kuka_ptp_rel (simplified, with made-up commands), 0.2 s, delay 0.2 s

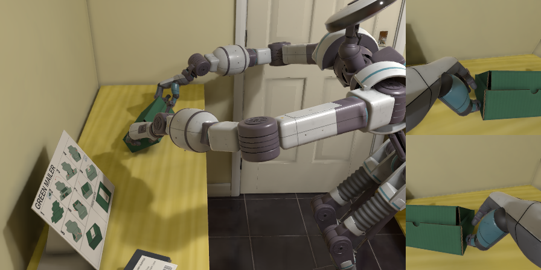R joints 68 64 -39 101 59 -45 65, 820 -379 896, 25 55 -80, 92 -39 2, 15, tips 22 33 153, 23 83 155, 9 54 93. L joints 120 25 -107 80 71 -24 77, 900 -112 892, -5 -60 -80, -99 12 -2, 30, tips 21 -33 153, 30 -83 154, 6 -83 155. Torso joints 392. Base. Camera 765 1513 1902, -5 -85 -52, -100 7 -1

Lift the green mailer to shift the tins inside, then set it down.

R: PTP_REL {A1 0.68, A2 -0.42, A3 -0.09, A4 -0.72, A5 1.21, A6 -1.07, A7 -0.63}
R: GRIP(16.3)
L: PTP_REL {A1 0.12, A2 -0.37, A3 0.18, A4 -0.68, A5 1.64, A6 -0.76, A7 -1.34}
L: GRIP(33.6)
